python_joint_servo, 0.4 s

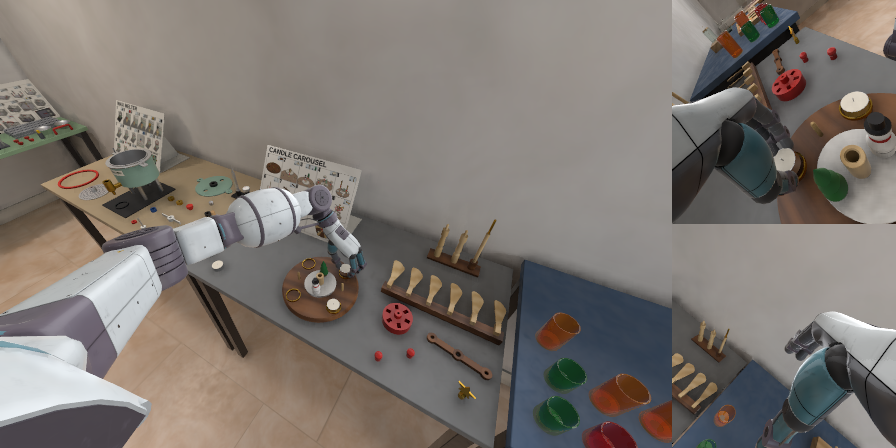R joints 1 113 15 120 91 -56 42, 560 -409 1332, 0 0 -100, 100 0 0, 119, tips 21 -14 152, 30 130 154, 6 130 155. L joints 59 38 -66 72 102 -71 -85, 672 177 836, 2 -4 -100, 25 97 -4, 29, tips 22 -34 153, 34 -83 154, 9 -83 154. Torso joints 568. Base. Head 18 42. Camera 107 26 1555, 71 23 -67, 31 -95 0
right.servo_j([0.018, 1.979, 0.262, 2.097, 1.583, -0.971, 0.727])
right.gripper.move(0.119)
right.move_thumb(0.021, -0.014, 0.152)
right.move_index(0.030, 0.130, 0.154)
right.move_middle(0.006, 0.130, 0.155)
left.servo_j([1.032, 0.663, -1.154, 1.248, 1.785, -1.243, -1.488])
left.gripper.move(0.029)
left.move_thumb(0.022, -0.034, 0.153)
left.move_index(0.034, -0.083, 0.154)
left.move_middle(0.009, -0.083, 0.154)
torso.move(0.568)
base.move(0.000, 0.000, 0.000)
head.move(0.315, 0.733)

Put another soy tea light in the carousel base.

right.servo_j([0.014, 1.981, 0.263, 2.095, 1.584, -0.969, 0.727])
right.move_thumb(0.021, -0.013, 0.152)
left.servo_j([1.025, 0.646, -1.156, 1.218, 1.776, -1.242, -1.503])
left.gripper.move(0.014)
left.move_thumb(0.025, -0.061, 0.144)
left.move_index(0.032, -0.069, 0.150)
left.move_middle(0.008, -0.070, 0.150)
